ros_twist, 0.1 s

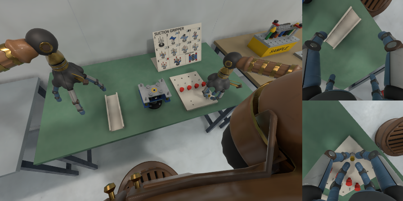R 443 -585 71, 0 0 -100, 6 100 0, 31, tips 0 -25 179, 25 0 179, 0 26 179, -25 0 179. L 593 167 245, 0 0 -100, -100 6 0, 195, tips 0 110 179, 110 0 179, 0 -110 179, -109 0 179. Camera 101 -27 770, 52 -20 -83, -35 -94 0

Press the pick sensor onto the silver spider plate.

right_twist: {linear: {x: 0.003, y: 0.001, z: -0.062}, angular: {x: 0.00, y: 0.00, z: 0.00}}
right_gripper: {position: 0.027}
right_thumb: {thumb_x: 0.000, thumb_y: 0.035, thumb_z: 0.009}
right_index: {index_x: -0.029, index_y: 0.000, index_z: 0.000}
right_middle: {middle_x: -0.007, middle_y: -0.015, middle_z: 0.000}
right_ring: {ring_x: 0.033, ring_y: -0.001, ring_z: -0.001}
left_twist: {linear: {x: 0.000, y: -0.001, z: 0.000}, angular: {x: 0.00, y: 0.00, z: 0.00}}
left_gripper: {position: 0.195}
left_thumb: {thumb_x: 0.000, thumb_y: 0.000, thumb_z: 0.000}
left_index: {index_x: 0.000, index_y: 0.000, index_z: 0.000}
left_middle: {middle_x: 0.000, middle_y: 0.000, middle_z: 0.000}
left_ring: {ring_x: 0.000, ring_y: 0.000, ring_z: 0.000}
